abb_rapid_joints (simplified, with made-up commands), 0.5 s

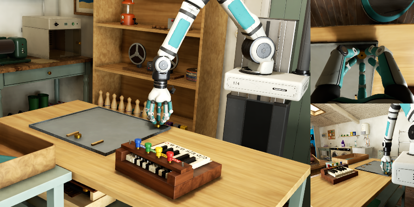R joints 52 33 122 0 24 -77, 323 -342 842, 0 0 -100, 91 42 0, 33, tips 0 -25 147, 23 -8 147, 14 20 147, -14 20 147, -24 -8 146. Torso joints 703. Base. Camera 1770 367 1358, -86 -43 -26, -46 89 5
MoveAbsJ [52.4,33.0,122.3,-0.2,24.4,-77.3], v10, fine, tool0;
g_MoveTo 33.4;
Set_thumb [0.0,-25.0,147.0];
Set_index [23.3,-7.5,146.7];
Set_middle [14.4,20.1,146.6];
Set_ring [-14.4,19.8,146.6];
Set_little [-23.5,-7.7,146.4];
Set_torso [703.3];
Set_base [0.0,0.0,0.0];

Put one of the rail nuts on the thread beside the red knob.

MoveAbsJ [52.4,35.3,121.6,-0.2,22.8,-77.3], v30, fine, tool0;
g_MoveTo 34.0;
Set_thumb [0.0,-24.8,146.9];
Set_index [23.7,-7.6,146.8];
Set_middle [15.1,20.0,147.0];
Set_ring [-15.0,20.6,146.7];
Set_little [-23.9,-7.7,146.5];
